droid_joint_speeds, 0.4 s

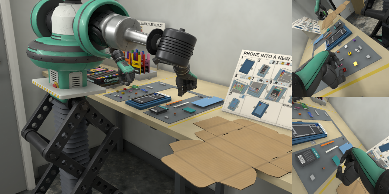R joints 35 85 -54 133 50 -43 34, 389 -231 95, 1 0 -100, 90 43 1, 2, tips 17 34 107, 18 60 108, 6 43 75, -10 40 66, -21 39 60. L joints 76 68 -98 100 117 -49 -74, 413 230 33, 1 0 -100, -5 100 0, 6, tips 18 -32 106, 18 -62 108, 6 -44 74, -10 -40 66, -21 -39 60. Torso joints 305. Base. Camera -533 -1125 522, 59 74 -32, 78 -63 -1

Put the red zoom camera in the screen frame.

[0.00, 0.00, 0.00, 0.00, 0.00, 0.00, 0.00, 0.97, 0.000, 0.000, 0.000, 0.000, 0.000, 0.000, 0.000, 0.000, 0.000, 0.000, 0.000, 0.000, 0.000, 0.000, 0.000, -0.04, -0.02, 0.00, -0.04, 0.01, 0.03, -0.05, 0.93, 0.000, 0.000, 0.000, 0.000, 0.000, 0.000, 0.000, 0.000, 0.000, 0.000, 0.000, 0.000, 0.000, 0.000, 0.000, 0.000, 0.000, 0.000, 0.000]
